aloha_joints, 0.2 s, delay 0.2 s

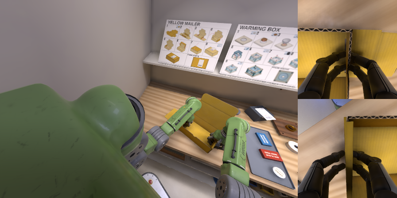R joints -22 25 41 30 40 -118 -34, 589 7 33, 0 0 -100, -10 99 0, 8, tips 19 -12 144, 18 11 144, -18 11 143, -18 -13 144. L joints 4 1 49 55 43 -124 -46, 561 236 21, 9 1 -100, -10 100 1, 0, tips 19 4 145, 18 -8 145, -18 -6 145, -18 6 145. Torso joints 754. Base. Head 54 46. Camera 81 66 742, 40 56 -72, 81 -58 0
[0.074, 0.012, 0.854, 0.960, 0.744, -2.159, -0.798, 0.00, 0.019, 0.004, 0.145, 0.018, -0.008, 0.145, -0.018, -0.006, 0.145, -0.018, 0.006, 0.145, -0.381, 0.430, 0.713, 0.531, 0.695, -2.056, -0.599, 0.06, 0.019, -0.012, 0.144, 0.018, 0.011, 0.144, -0.018, 0.011, 0.143, -0.018, -0.013, 0.144, 0.754, 0.000, 0.000, 0.000, 0.946, 0.808]

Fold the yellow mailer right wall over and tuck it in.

[0.074, 0.011, 0.852, 0.962, 0.740, -2.154, -0.800, 0.00, 0.019, -0.023, 0.126, 0.018, 0.033, 0.113, -0.018, 0.033, 0.115, -0.018, -0.033, 0.115, -0.382, 0.427, 0.741, 0.526, 0.714, -2.087, -0.580, 0.02, 0.019, -0.011, 0.143, 0.018, 0.007, 0.143, -0.018, 0.008, 0.142, -0.018, -0.010, 0.143, 0.754, 0.000, 0.000, 0.000, 0.946, 0.808]
